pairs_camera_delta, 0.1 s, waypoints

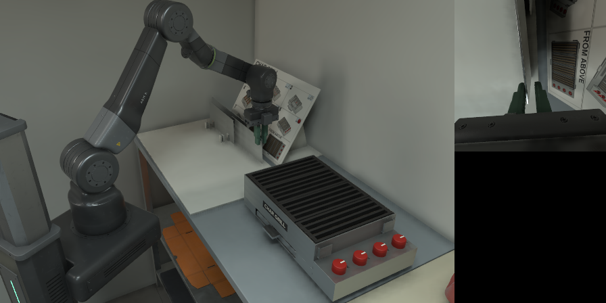R 116 -39 1403, 2 87 48, 89 -23 39, 14. Base. Camera 1603, -2 -87 -48

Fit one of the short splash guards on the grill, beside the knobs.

position x=-23 y=-21 z=+40 rotation rx=-0.1 ry=-0.1 rz=+0.1 | base forward=+0 left=+0 turn_left=+0.0
